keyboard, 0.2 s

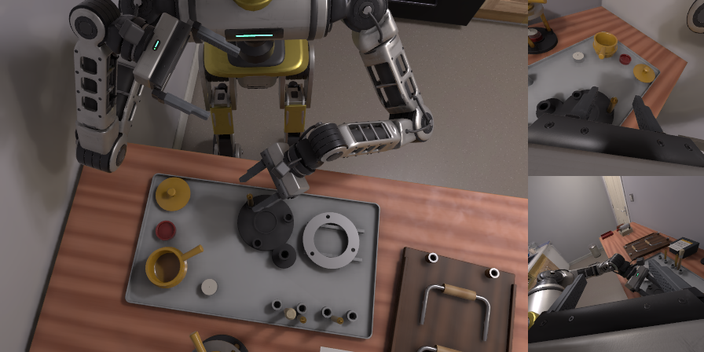R -80 588 338, 89 29 -35, -40 11 -91, 110. L -31 853 216, -72 61 -33, -41 0 91, 62. Base. Camera 979, -1 96 28, 100 1 0

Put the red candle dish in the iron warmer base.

L> r18 w1 q1
